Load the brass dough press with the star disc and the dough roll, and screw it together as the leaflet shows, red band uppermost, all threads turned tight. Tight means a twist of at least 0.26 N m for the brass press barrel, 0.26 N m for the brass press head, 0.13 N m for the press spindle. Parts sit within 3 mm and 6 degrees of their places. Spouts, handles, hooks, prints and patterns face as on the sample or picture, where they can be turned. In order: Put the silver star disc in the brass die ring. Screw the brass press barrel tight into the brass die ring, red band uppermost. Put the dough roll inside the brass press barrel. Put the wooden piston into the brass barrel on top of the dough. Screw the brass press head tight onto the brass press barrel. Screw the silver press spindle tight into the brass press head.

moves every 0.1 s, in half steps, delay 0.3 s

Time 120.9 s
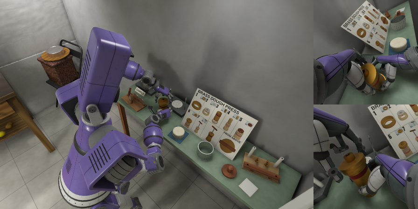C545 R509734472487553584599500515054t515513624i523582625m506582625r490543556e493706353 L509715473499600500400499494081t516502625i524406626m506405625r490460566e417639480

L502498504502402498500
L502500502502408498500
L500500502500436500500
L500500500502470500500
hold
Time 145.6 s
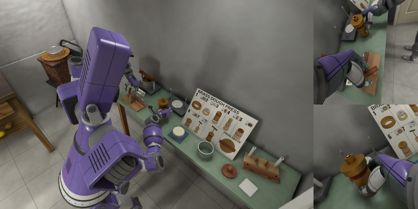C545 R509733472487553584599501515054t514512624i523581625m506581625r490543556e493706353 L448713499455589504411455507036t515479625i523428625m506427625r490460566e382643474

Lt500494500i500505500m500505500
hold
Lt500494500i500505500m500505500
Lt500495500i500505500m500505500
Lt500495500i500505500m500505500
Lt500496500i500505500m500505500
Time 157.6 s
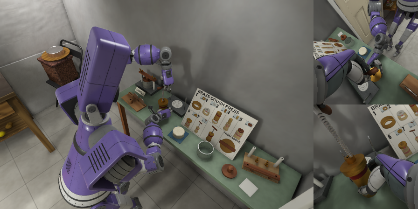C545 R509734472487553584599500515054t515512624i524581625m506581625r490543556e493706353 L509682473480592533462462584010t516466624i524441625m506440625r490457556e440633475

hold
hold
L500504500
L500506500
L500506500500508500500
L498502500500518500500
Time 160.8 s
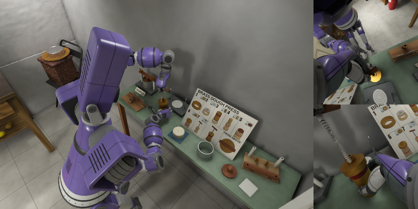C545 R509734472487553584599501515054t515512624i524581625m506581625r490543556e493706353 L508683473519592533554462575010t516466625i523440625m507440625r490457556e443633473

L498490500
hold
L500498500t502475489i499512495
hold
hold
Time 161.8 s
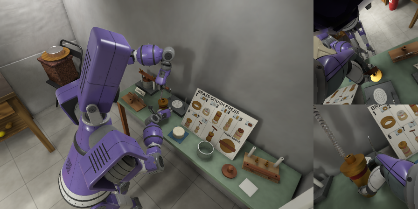C545 R509734472487553584599501515054t515512624i524581625m506581625r490543556e493706353 L508679473518592536548460578010t516466624i524440625m507440625r490457556e443632473

L502500500504464498500
L504498500504464498500
L504498500504464498500
L504500500504464500500e498490498
L504500500504464498500
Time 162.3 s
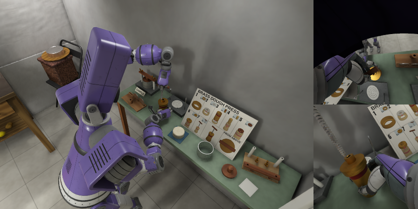C545 R509734472487553584599500515054t515512624i524581625m506581625r490543556e493706353 L508679473506590543520457588010t516466624i524440625m507440625r490457556e442632474

L504498500504464498500
L504502498504464498500
L504500500504464498500
L506500500504464498500
L504500500504464498500
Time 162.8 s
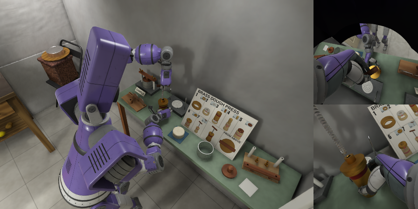C545 R509734472487553584599500515054t515512624i524581625m506581625r490543556e493706353 L508679473493589546491454588010t516466624i524440625m507440625r490457556e441630474

L506500498504466498500
L504498500502478500500
hold
L500500500
hold
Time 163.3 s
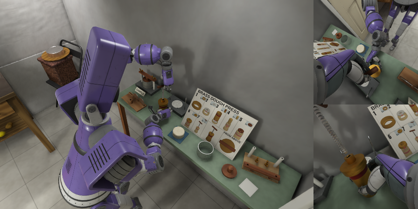C545 R509734472487553584599500515054t515512624i524581625m506581625r490543556e493706353 L509679473480587545463451579010t516466624i524440625m507440625r490457556e441630474

Lt503476490m498511495
L498506500
L496510500
L498510500
L500508500
L500510500
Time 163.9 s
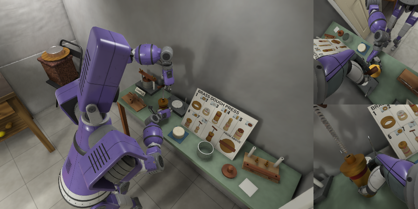C545 R509734472487553584599501515054t515512624i524581625m506581625r490543556e493706353 L509680473479587544463451579010t516466624i524440625m506440625r490457556e440631474

L500512500
L500512500
L500510500
L500506500
hold
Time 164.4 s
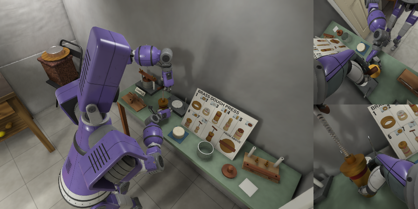C545 R509734472487553584599500515054t515512624i524581625m506581625r490543556e493706353 L509682473479587544463451579010t516466624i524440625m505440625r490457556e440632474

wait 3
L498504500500508500500
L496504500500518500500
L494504500500530500500e498498502
L494504500500538500500
L494504500500540500500t501475490
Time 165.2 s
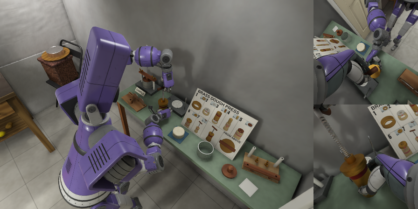C545 R509734472487553584599501515054t515512624i524581625m507581625r490543556e493706353 L509683472480587545464451579010t516466624i524440625m505441625r490457556e440632474

L494504500500542502500
L494504500500544502500
L494504500500544500500
L494504502498542500500e494496500
L494504502500542502500
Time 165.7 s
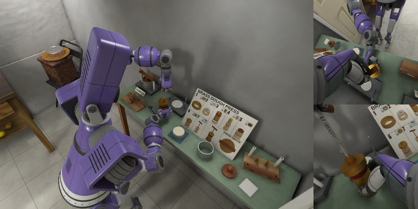C545 R509734472487553584599501515054t515512624i524581625m507581625r490543556e493706353 L508683473497587550493450587010t515466624i524440625m505441625r490457556e440633475

L494504502500542502500
L494506502500542500500
L494504502498542500500
L494504502500542502500
L496504502500534502500
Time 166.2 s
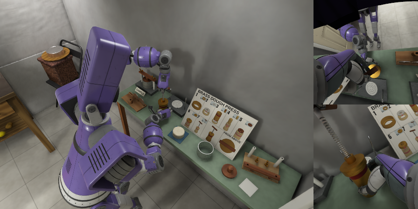C545 R509734472487553584599501515054t515512624i524581625m507581625r490543556e493706353 L508683473515587547525450583010t515466624i524440625m505441625r490457556e438632475

L496504502500526500500
hold
L498504500500506502500
hold
hold
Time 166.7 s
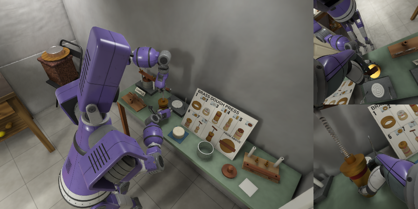C545 R509734472487553584599501515054t515512624i524581625m507581625r490543556e493706353 L508683473529587541548450572010t515466624i524441625m505441625r490457556e437633475

Lt501481493i498509497m500507496
Lt500493498i499503499m500503499
Lt500501500i500499500m500499500
Lt500501500
Rt503539489m500482496 Lt500501500i501498500m500498500
Lt500501500i500497500m500497500
Lt500505499i500494500m500494500r500501502
Lt500512499i500488500m500489500r500501505
Lt500518500i500484501m501485501r500501505
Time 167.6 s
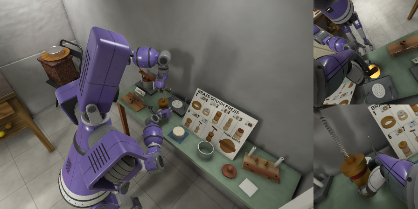C545 R509734472487553584599501515054t515512624i524581625m507581625r490543556e493706353 L507683473528587541549450571015t515470625i524439625m505439625r490457556e438633475

Lt500517501i500482501m501482501r500501505
Lt500516500i500482500m501482500r500501505
Lt500513500i500485500m500485500r500501505
Li500492500
Li500497500
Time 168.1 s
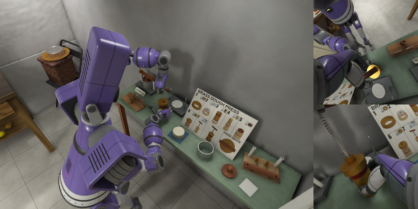C545 R509734472487553584599500515054t515512624i524581625m507581625r490543556e493706353 L507684473528587541549451572054t515488625i524418626m506420626r490459562e438633475

Lm500498500
hold
L500500500498500500500
L502500502488500507500
L504500506477500516500
L506498506471500520500
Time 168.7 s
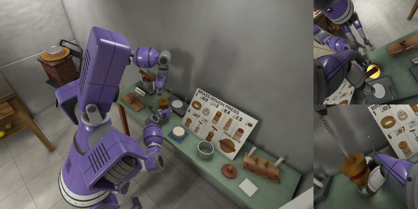C545 R509734472487553584599500515054t515512624i524581625m507581625r490543556e493706353 L507683473528587540549451572077t515499624i524407626m506407625r490459566e438633475

L506498506469500522500
L504498506469500522500
L506500506471500520500
L504500504475500518500e554500472
L504504500477502518500e556484464
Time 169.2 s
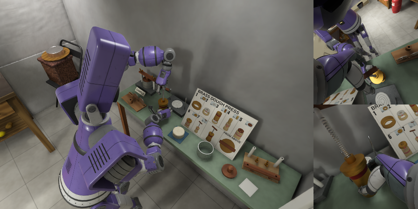C545 R509734472487553584599500515054t515512624i524581625m507581625r490543556e493706353 L508683474513598518555478580077t515499624i524407626m506407625r490459566e448635471

L508500497483498513500e552472462
L519500481490492507500e536478471
L523506460498488502500e509490491
L512506443500486500500e483492513
L498502436500486500500e462488525
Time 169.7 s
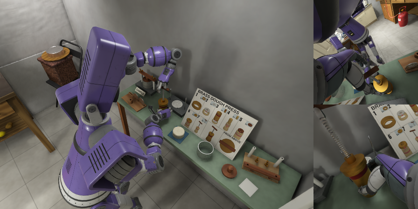C545 R509734472487553584599500515054t515512624i524581625m507581625r490543556e493706353 L510684472500600500555500583077t515499624i524407626m506407625r490459566e461632463

L478500439500486498500e446486534
L460502447500486500500e434488539
L444500468498486500500e424490539
L437502494498486500500t501498500e426496535
L446500526498486498500e434498529
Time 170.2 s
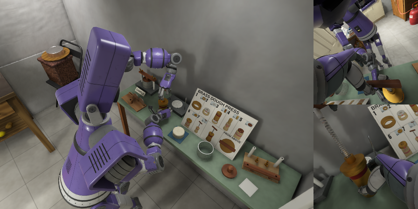C545 R509734472487553584599500515054t515512624i524581625m507581625r490543556e493706353 L508684457500600501545499589079t515501624i524407626m506407625r490459566e451629469

L463502549498486500500t502497501
L490504563500486502500
L518500563500486500500t502500500
L545502547500486500500
L562502528500486500500t501503499
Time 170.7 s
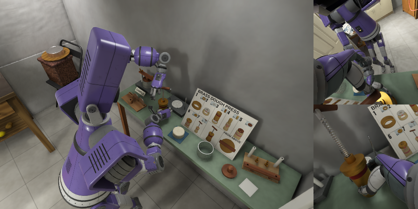C545 R509734472487553584599500515054t515512624i524581625m507581625r490543556e493706353 L497685464500600500533500594074t515496625i524407626m506407625r490459566e438629475

L570502499502486500500e570506467
L564502472502486500500t499504500e554500470
L547502449502486500500t497503500e525494484
L524502436500486500500t497502500
L494500436500488498500t496500500
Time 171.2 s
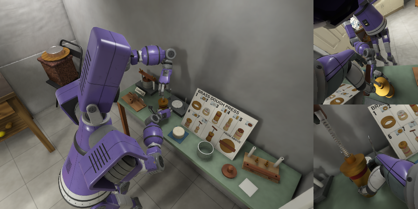C545 R509734472487553584599500515054t515512624i524581625m507581625r490543556e493706353 L511685468500600500521500598076t518499624i524407626m506407625r490459566e452632468

L468500446500488498500
L448500469500486498500t498497500
L439500494498486500500e424494531
L444502526498486500500t502496500e433492523
L461502549498486500500
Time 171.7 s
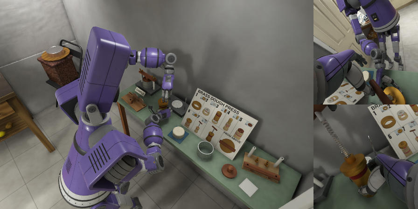C545 R509734472487553584599500515054t515512624i524581625m507581625r490543556e493706353 L509686455500600501509499600080t512502624i524407626m506407625r490459566e443630473

L488500563500486500500t503499500
L516504563500486502500t503501500
L544502553500486500500
L562502534500486500500t501503500
L570502503500486500500
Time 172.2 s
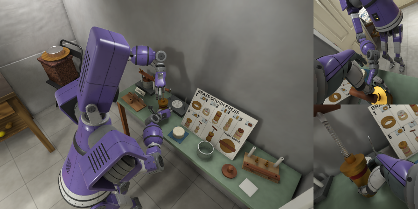C545 R509734472487553584599500515054t515512624i524581625m507581625r490543556e493706353 L502686466500600500497500600074t515497624i524407626m506407625r490459566e435630476

L566502475500486500500t499503500e555500476
L549502451502486500500t498502500e525490488
L524500440502488500500t497501500e496486500
L494500436500488498500
L469498450500486498500t497498501
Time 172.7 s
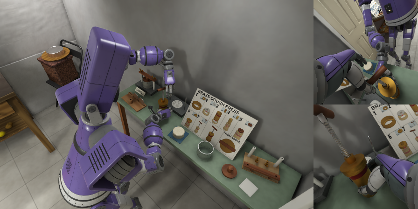C545 R509734472487553584599501515054t515512624i524581625m507581625r490543556e493706353 L517687465500600500484500599079t517501624i524407626m506407625r490459566e448631471

L448502469500486500500t499497501
L440502496500486500500t501496501
L443502524498486500500
L459502549498486500500t503498500e451500511
L488502565498486500500e484500503
